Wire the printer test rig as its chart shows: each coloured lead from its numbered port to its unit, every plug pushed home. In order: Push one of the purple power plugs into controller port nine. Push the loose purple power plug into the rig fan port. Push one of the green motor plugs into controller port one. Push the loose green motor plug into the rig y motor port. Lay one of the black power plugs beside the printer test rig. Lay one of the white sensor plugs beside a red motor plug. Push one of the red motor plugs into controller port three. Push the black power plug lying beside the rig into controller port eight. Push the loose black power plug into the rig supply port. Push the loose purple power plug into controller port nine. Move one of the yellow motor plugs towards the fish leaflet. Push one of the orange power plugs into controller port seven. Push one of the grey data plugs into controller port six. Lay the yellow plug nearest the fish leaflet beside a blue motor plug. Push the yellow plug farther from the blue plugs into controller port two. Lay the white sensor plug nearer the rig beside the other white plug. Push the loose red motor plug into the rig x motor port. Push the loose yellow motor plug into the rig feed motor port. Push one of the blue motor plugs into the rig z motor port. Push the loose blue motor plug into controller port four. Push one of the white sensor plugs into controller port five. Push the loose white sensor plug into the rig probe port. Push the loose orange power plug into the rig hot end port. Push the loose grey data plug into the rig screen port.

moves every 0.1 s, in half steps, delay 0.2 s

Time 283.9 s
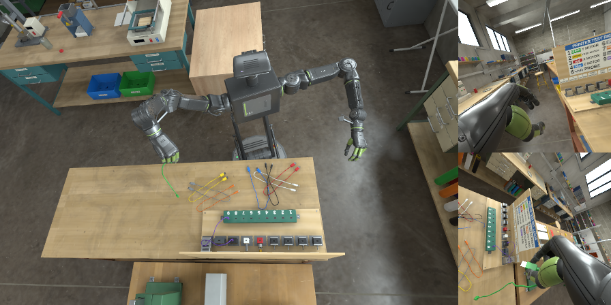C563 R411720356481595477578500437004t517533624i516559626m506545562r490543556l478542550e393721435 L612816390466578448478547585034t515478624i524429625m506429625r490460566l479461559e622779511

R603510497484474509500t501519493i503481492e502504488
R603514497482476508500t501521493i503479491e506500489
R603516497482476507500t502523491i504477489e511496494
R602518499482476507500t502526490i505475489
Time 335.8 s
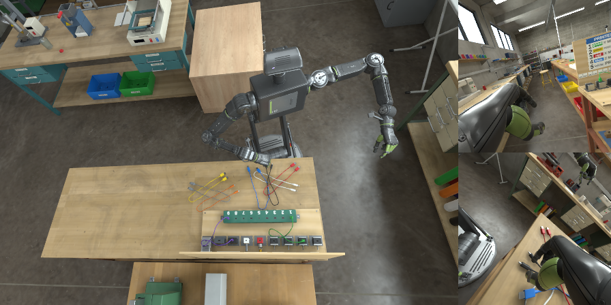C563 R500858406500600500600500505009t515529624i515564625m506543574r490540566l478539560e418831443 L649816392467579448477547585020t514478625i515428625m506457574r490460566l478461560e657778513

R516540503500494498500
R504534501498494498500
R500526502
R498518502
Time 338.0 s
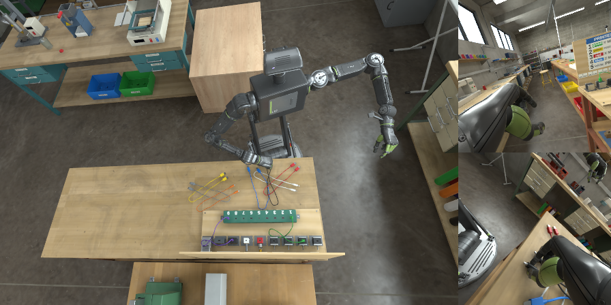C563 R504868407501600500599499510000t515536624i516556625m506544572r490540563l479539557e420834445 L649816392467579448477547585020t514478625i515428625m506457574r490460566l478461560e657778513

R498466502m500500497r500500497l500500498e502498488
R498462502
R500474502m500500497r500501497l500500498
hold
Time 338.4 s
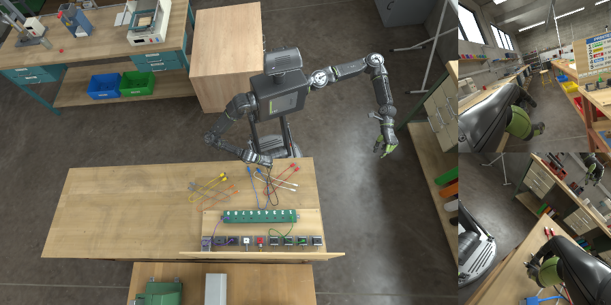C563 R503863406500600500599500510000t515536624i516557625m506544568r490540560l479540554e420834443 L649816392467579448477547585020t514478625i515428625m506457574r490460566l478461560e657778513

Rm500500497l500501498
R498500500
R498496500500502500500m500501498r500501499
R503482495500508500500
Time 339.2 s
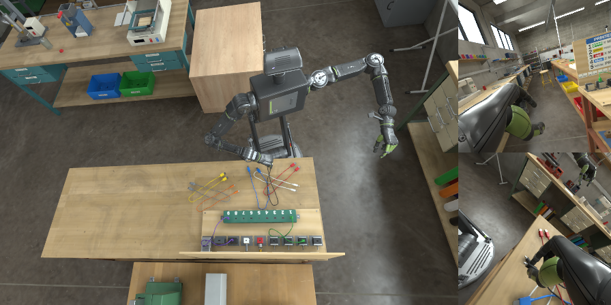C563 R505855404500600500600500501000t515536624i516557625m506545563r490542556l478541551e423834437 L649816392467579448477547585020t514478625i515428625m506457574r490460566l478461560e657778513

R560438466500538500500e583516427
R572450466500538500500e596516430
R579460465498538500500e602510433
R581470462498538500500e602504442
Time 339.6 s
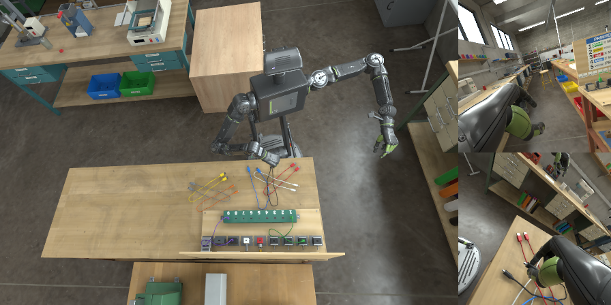C563 R517841397500600500597500474000t515536624i516557625m506545563r490542556l478542551e440837422 L649816392467579448477547585020t514478625i515428625m506457574r490460566l478461560e657777513

R580476457498538500500
R577482453498536500500
R575488446498536500500
R570496439500538500500
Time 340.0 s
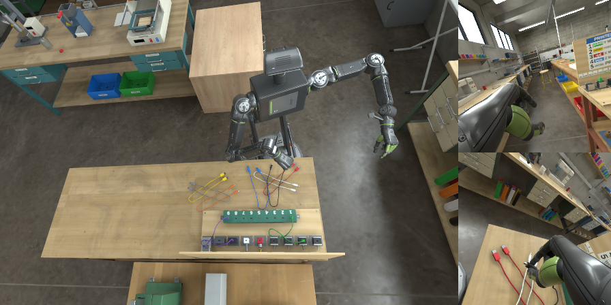C563 R533835389499600499587500451000t515536624i516557625m506545563r490542556l478542551e456837412 L649816392467579448477547585020t514478625i515428625m506457574r490460566l478461560e657778513

R567502434500538500500e565476471
R561510431498536500500t503513495r500501500e543458462
R557518430498536500500e529448457
R550532429498538500500e531458468
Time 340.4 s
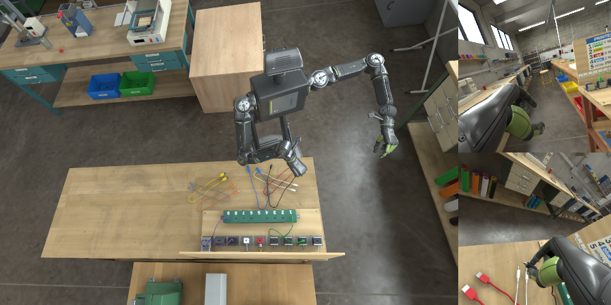C563 R549834376499600500570501429000t515536624i516557625m506545563r490542556l478542551e474833405 L649816392467579448477547585020t514478625i515428625m506457574r490460566l478461560e657778513

R543546431498538498500e541480488
R532560435498538498500
R522570441498538500500
R517580448498538500500
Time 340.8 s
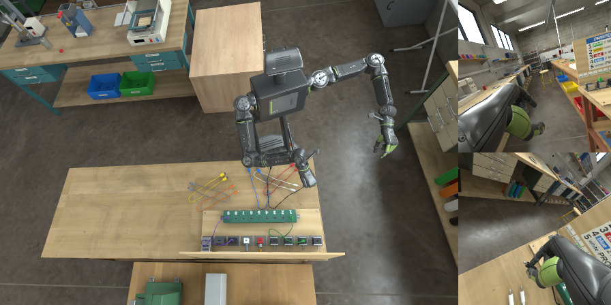C563 R562842359498600500545500411000t516536624i516557625m506545563r490543556l478542551e484825399 L649816392467579448477547585020t514478625i515428625m506457574r490460566l478461560e656777513

R513582456498536500500
R506576471498536500500
R500564488500534500500
R496546497500522500500
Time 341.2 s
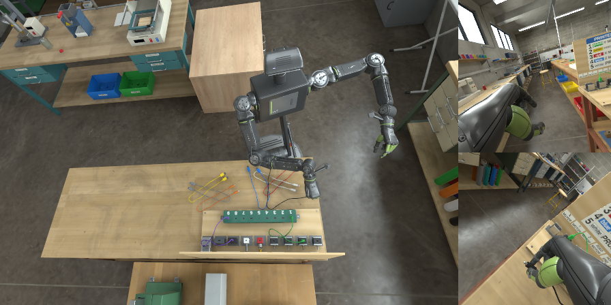C563 R566856349498600499522500402000t516536624i516557625m506545563r490543556l478542551e492826402 L649816392467579448477547585020t514478625i515428625m506457574r490460566l478461560e656777513

R496530501
R496514501
hold
hold
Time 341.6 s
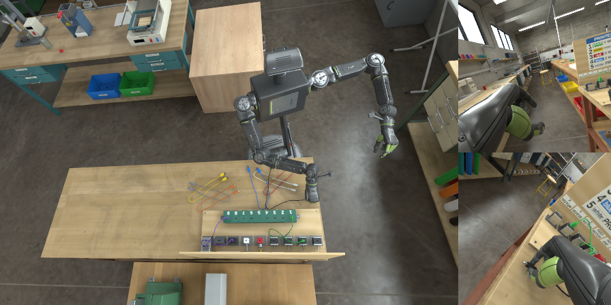C563 R567867347497600500505500400000t516536624i516557625m506545563r490543556l478542551e496828405 L649816393467579448477547585020t514478625i515428625m506457574r490460566l478461560e656777513

hold
Rt501513496
R497498504
hold
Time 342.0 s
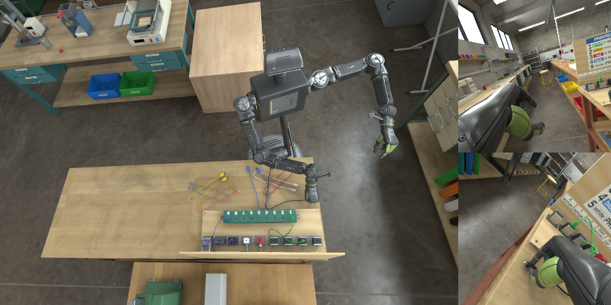C563 R567867347497600499506500400000t516536624i516557625m506545563r490543556l478542551e496828406 L649816392467579448477547585020t514478625i515428625m506457574r490460566l478461560e656777513

hold
hold
Rt500507498i501493498
Rt500500499i500499500
Rt500498500i500502500
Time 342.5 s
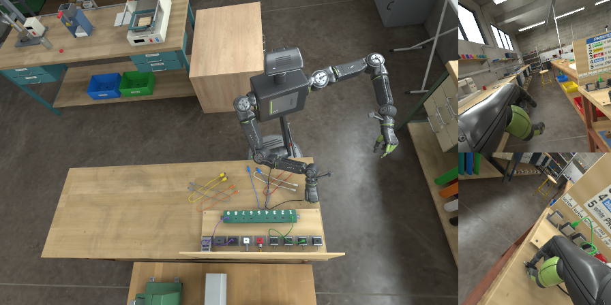C563 R567867347497600500506500400000t515536624i516557625m506545563r490543556l478542551e496828406 L649816392467579448477547585020t514478625i515428625m506457574r490460566l478461560e656777513

Rt500496500i499504500
Rt500493500i499508499m500500502r500499502l500499501
Ri499508500m500498506r500497503l501498505
Ri500505500m500499504r500498506l500499504
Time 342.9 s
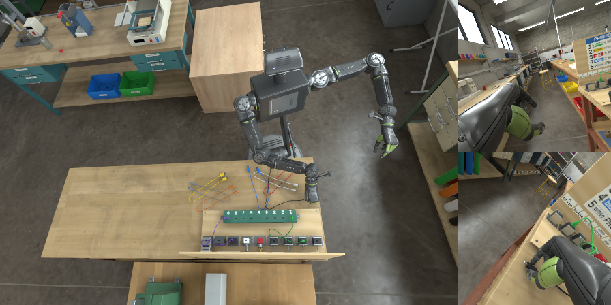C563 R567867347497600500506500400005t515532624i516560625m506545563r490543556l478542551e496828406 L649816392467579448477547585020t514478625i515428625m506457574r490460566l478461560e656777513

Rm500498505r500499504l501498504
Rm500498504l501499504
Rr500500502l501499504
R498494502t500500501m500500502r500500502
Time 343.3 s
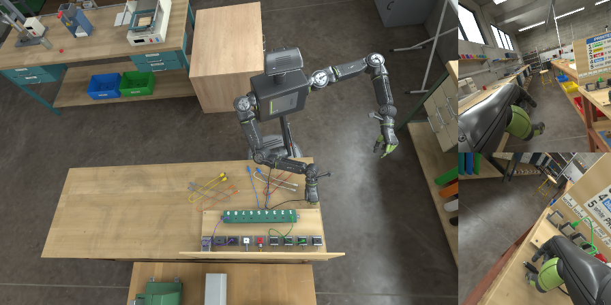C563 R567867347497600500506500400012t515527624i515566625m507543569r490540562l478539556e496828406 L649816392467579448477547585020t514478625i515428625m506457574r490460566l478461560e656777513

R500486502m500501502r500500502
R500472502r500500502
R500454502m500501502r500500502
R498432502e504474480
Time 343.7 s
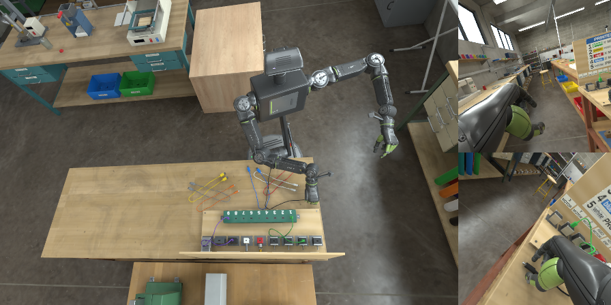C563 R567866347497600500506500400012t515527625i516566625m507542572r490540564l479539559e496828405 L649816392467579448477547585020t514478625i515428625m506457574r490460566l478461560e656777513

R498410500e507464475
R498396500500506498500e510450469
R497392504500512498500e514436464
R486412518500516500500e499444467
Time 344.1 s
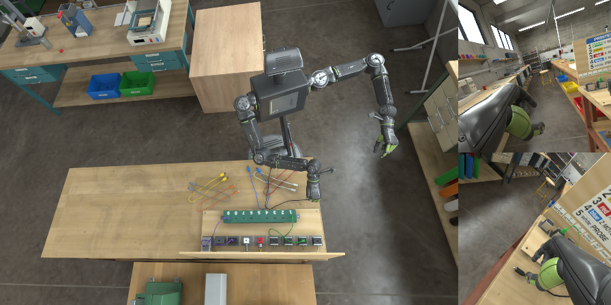C563 R567850347498600499505500400012t515527625i516566625m507543574r490540566l479539559e497824402 L649816392467579448477547585020t514478625i515428625m506457574r490460566l478461560e656777513

R465448542500518500500e480476479
R448478565502518500500e460496486
R439496579502518498500e446498485
R437516579502518498500e440492483
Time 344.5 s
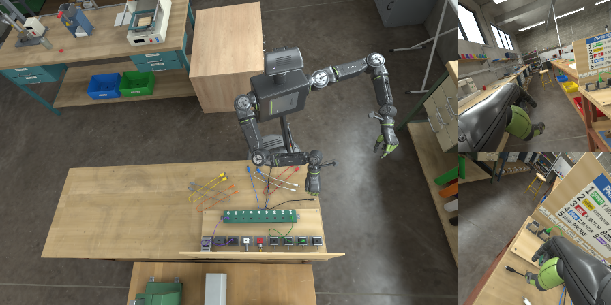C563 R563835353499600499493499400012t515527625i516566625m507543574r490540566l479539559e495814396 L649816392467579448477547585020t514478625i515428625m506457574r490460566l478461560e656777513

R442540574502518500500e442480482
R452564562502518500500e452476484
R466586546502518500500e469488492
R478588528502516500500e486496497
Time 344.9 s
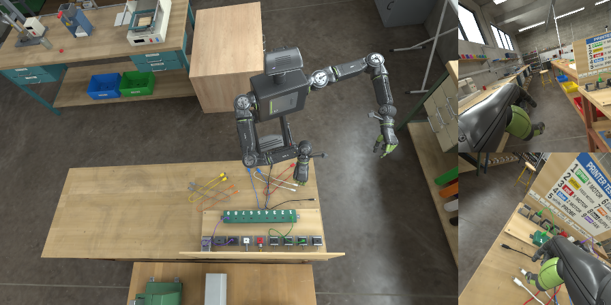C563 R550842370500600499478499402012t515527625i516566625m507543574r490540566l479539559e480811391 L649816393467579448477547585020t514478625i515428625m506457574r490460566l478461560e656777513

R489574516502514498500e498506502
R494546507e501510504
R495520505502504500500
R496502501
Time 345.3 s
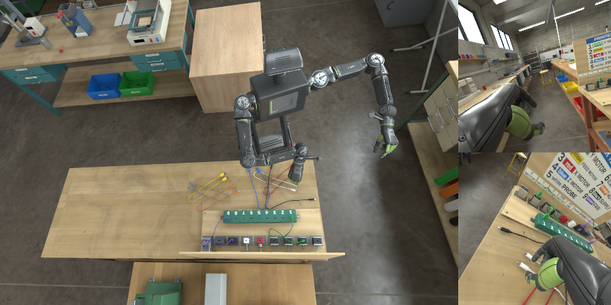C563 R547857374500600500469499405012t515527625i516566625m507543574r490540566l479539559e478811391 L649816392467579448477547585020t514478625i515428625m506457574r490460566l478461560e657777513

R498498502500500500500
hold
R497508493t500504499i500498500
R494524478t501508498i501494499m500500499r500500499l500501499
R493534476t500503499i500499499m499500500r500500501l500501500
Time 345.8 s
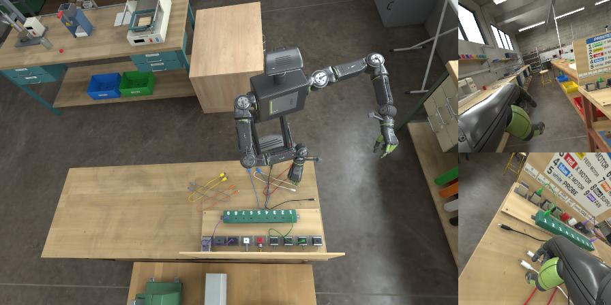C563 R547859374500600500468500405012t515527625i516566625m507543574r490540566l479539559e478812392 L649816392467579448477547585020t514478625i515428625m506457574r490460566l478461560e656777513

R495534487500498498500t500506499i500495499m500500499r500500499l500500499
R496528497t499499500i499500500m500500501r500500501l500500501
R498522502t500504499i500495499m500500499r500500498l501500499
R497514504t500495501i500503501m500500501r500500501l501500501
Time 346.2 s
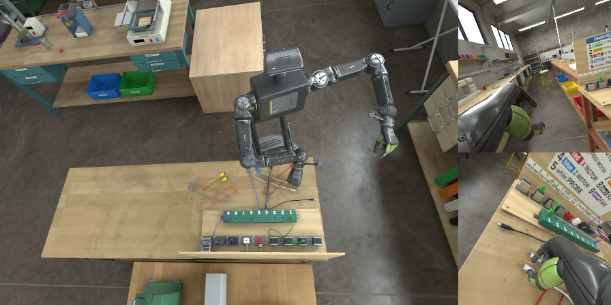C563 R546865370500600500469500405005t515533623i516563624m506543573r490540566l478539559e477814392 L649816392467579448477547585020t514478625i515428625m506457574r490460566l478461560e656777513

hold
Ri499505502l500500501
Rt500496501i499505501
Rt500496501i499506501
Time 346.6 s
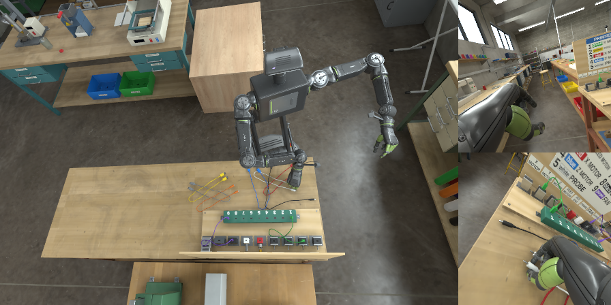C563 R546868370500600500469500405005t515532623i516561624m506543574r490540566l479539559e477816393 L649816393467579448477547585020t514478625i515428625m506457574r490460566l478461560e656777513

Ri499507502
Rt500503500i500499501
R496502501t500504500i500498501
R496502501t500505500i500496500
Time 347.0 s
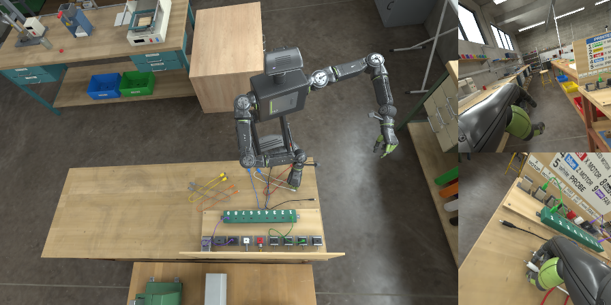C563 R546868370500600500469500405008t515530624i516562625m507543574r490540566l479539560e477816393 L649816392467579448477547585020t514478625i515428625m506457574r490460566l478461560e657777513

Rt500504500i500495500
R497502504t500504500i501495500
Rt500504500i501494500
Rt500502499i501496498
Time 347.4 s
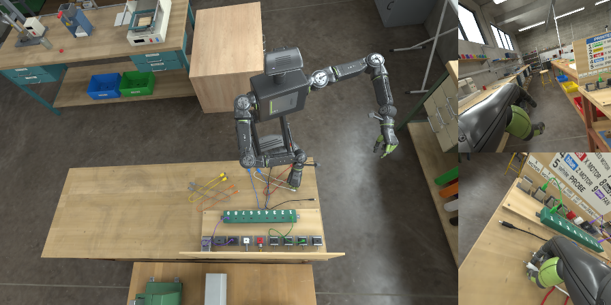C563 R546868370500600500469500405002t515534624i516559626m507543574r490540566l479539560e476815393 L649816392467579448477547585020t514478625i515428625m506457574r490460566l478461560e657777513

Rt500507497i501491496m500500498r500500498l500500498
Rt501512495i502486494m500500497r500500497
Rt501514495i502486495m500500497r500500497l501500497
R497498504m500500497r500500497
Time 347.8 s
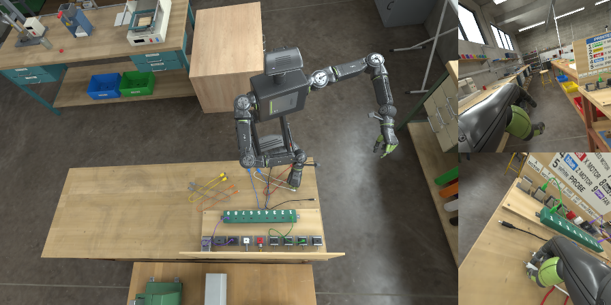C563 R546868370500600500469500405000t515535624i516557625m507543573r490540565l479539558e476816393 L649816392467579448477547585020t514478625i515428625m506457574r490460566l478461560e657777513

R497494504m500500497r500500497l501501498
R498486502m500500497r500500497l501500498
R498478502t502513496m500500497r500500497l500500498
R498470502
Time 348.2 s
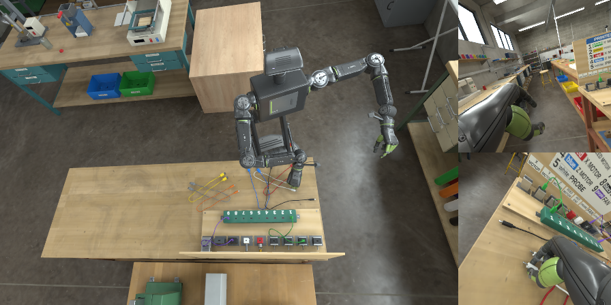C563 R546867370500600500469500405000t515536624i516557625m507543569r490540561l479540556e476815393 L649816392467579448477547585020t514478625i515428625m506457574r490460566l478461560e656777513

R498460502m500500497r500501497l500500498e504480491
R498466502e504480491
R498482502m500500497l500501498
hold
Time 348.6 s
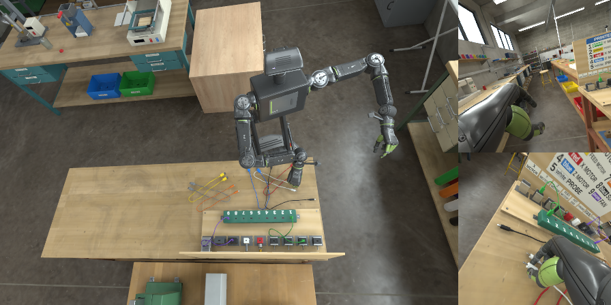C563 R546861370500600500469500405000t515536624i516557625m507544566r490540558l479540553e476812391 L649816392467579448477547585020t514478625i515428625m506457574r490460566l478461560e656777513

Rm500501498r500501499
hold
Rr499501499l500501499
hold
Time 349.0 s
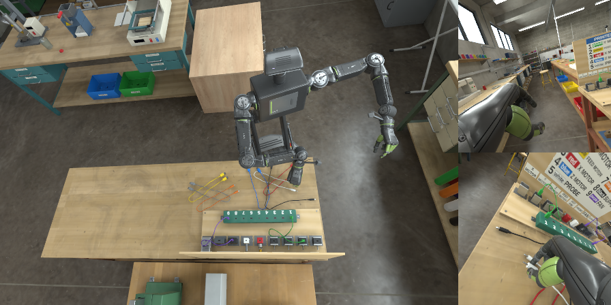C563 R546860370500600500469500405000t515536624i516557625m507544563r490541557l478541552e476812391 L649816392467579448477547585020t514478625i515428625m506457574r490460566l478461560e656777513

hold
R492488511497496493500r500502499
R481476523495492487500
R472470529494486478500
R469472530496480473500
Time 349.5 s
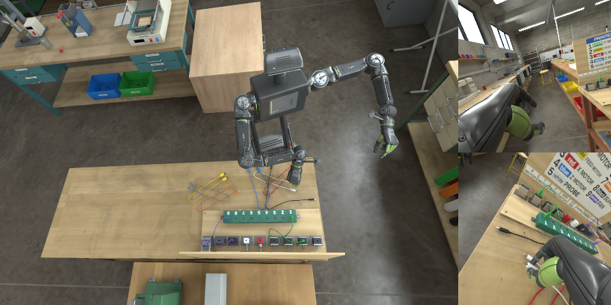C563 R545858372505600498472500404000t515536624i516557625m507545563r490543556l478542551e472812391 L649816392467579448477547585020t514478625i515428625m506457574r490460566l478461560e656777513

R469474530494478470500
R469476530496478471500
R467476530496478469500
R465478530498480469500e401488533
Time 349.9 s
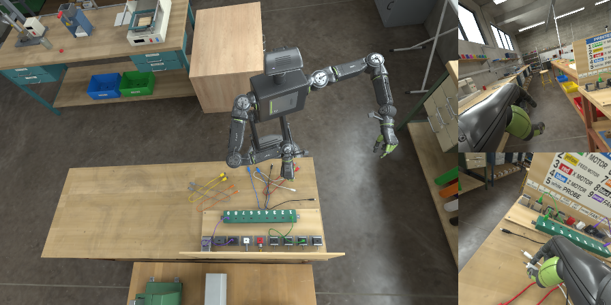C563 R540853378523597496485500401000t515536624i516557625m507545563r490543556l478542551e459812393 L649816392467579448477547585020t514478625i515428625m506457574r490460566l478461560e656777513

R465480530501480467500e402482541
R465484530501478467500
R464484527501478467500
R463484529503478468500
